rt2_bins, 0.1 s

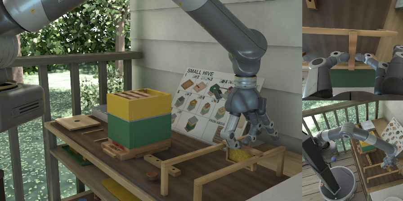R 342 -605 116, 3 -2 -100, 81 -58 3, 12, tips 0 -20 158, 30 119 162, 0 16 160, -30 119 162. Base. Camera -542 -611 445, 93 30 -23, 30 -95 0

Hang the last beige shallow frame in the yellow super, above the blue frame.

0 128 128 132 128 128 128 255 128 128 128 128 126 129 128 128 128 128 125 130 128 128 128
